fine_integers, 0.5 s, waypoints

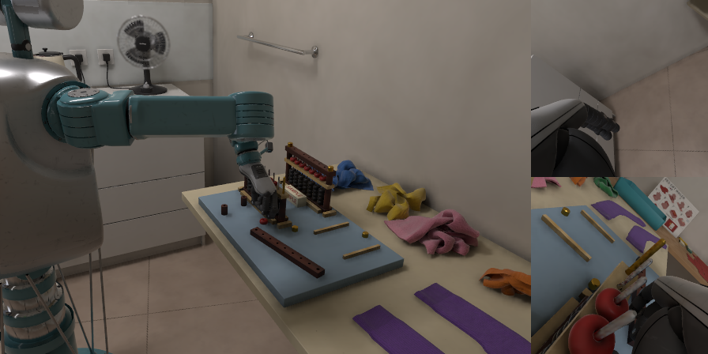R 447 -384 851, 0 0 -100, -41 -91 0, 21, tips 17 22 106, 17 72 108, 7 43 74. L 318 345 825, -14 -1 -99, -99 0 14, 96, tips 15 12 123, 21 -106 124, 4 -106 125. Base. Camera -330 -959 1385, 74 54 -40, 61 -79 4
44729,-38364,85084,30683,-6614,53,2084,1676,2175,10614,1661,7203,10769,657,4314,7371,31757,34464,82464,21476,-21453,-1447,9600,1513,1195,12310,2122,-10564,12425,411,-10617,12530,0,0,0

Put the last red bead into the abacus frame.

44658,-38378,83380,30708,-6567,90,1842,1676,2475,10614,1661,6903,10769,658,4316,7383,31758,34481,82488,21478,-21456,-1450,9600,1512,1195,12310,2122,-10564,12425,411,-10617,12530,-3,-4,0
